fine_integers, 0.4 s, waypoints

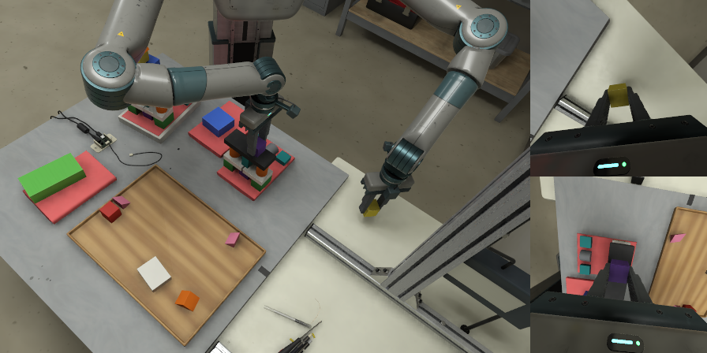R 439 -55 179, 0 0 -100, 64 -77 0, 38. L 632 272 66, 1 0 -100, 5 100 0, 38. Base. Camera 1087 -263 1015, -53 21 -82, 21 97 11
43876,-5495,17896,29517,10667,-37,3772,63161,27232,6626,770,31357,58,3771,0,0,0

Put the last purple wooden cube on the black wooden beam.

43905,-5520,17530,29516,10657,-8,5272,63161,27239,6639,770,31352,80,0,8,-1,2
